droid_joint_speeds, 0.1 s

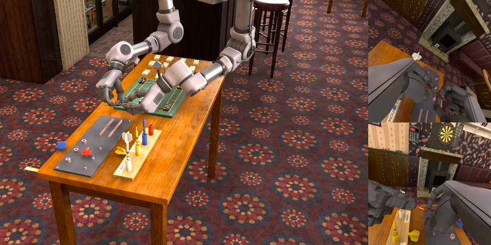R joints -13 -8 102 -152 45 167, 432 -23 189, 15 46 -87, 98 4 19, 0, tips 15 37 109, 21 54 110, 5 45 62, -12 43 56, -28 40 51. L joints -22 -9 106 -151 39 -122, 412 21 211, 43 -84 -33, -66 -54 52, 2, tips 16 -38 124, 21 -55 125, 5 -55 125, -12 -42 57, -28 -40 51. Torso joints 657. Base. Camera 1235 1061 940, -63 -58 -52, -69 73 2

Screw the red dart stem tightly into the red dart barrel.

[0.00, -0.01, 0.00, 0.00, 0.00, 0.00, 1.00, 0.000, 0.000, 0.000, 0.000, 0.000, 0.000, 0.000, 0.000, 0.000, 0.000, 0.000, 0.000, 0.000, 0.000, 0.000, 0.00, 0.08, 0.04, 0.03, 0.02, 0.06, 0.95, 0.000, 0.030, 0.001, 0.000, -0.022, 0.001, 0.000, -0.024, 0.004, 0.000, 0.000, 0.000, 0.000, 0.000, 0.000, 0.000, 0.000, 0.000, 0.00]
